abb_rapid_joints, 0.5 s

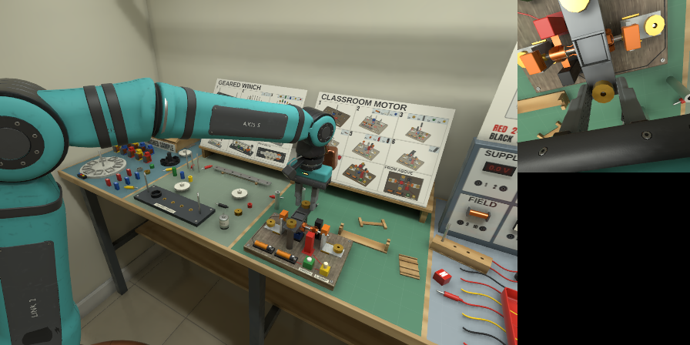R joints 45 7 98 0 75 -27, 528 -467 105, 0 -1 -100, 30 95 -1, 32. Camera -124 -495 558, 85 21 -49, 25 -97 1
MoveAbsJ [44.9,6.7,97.8,-0.3,75.1,-27.3], vmax, fine, tool0;
g_MoveTo 32.2;

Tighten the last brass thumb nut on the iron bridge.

MoveAbsJ [45.1,6.7,97.8,0.2,75.1,-99.7], vmax, fine, tool0;
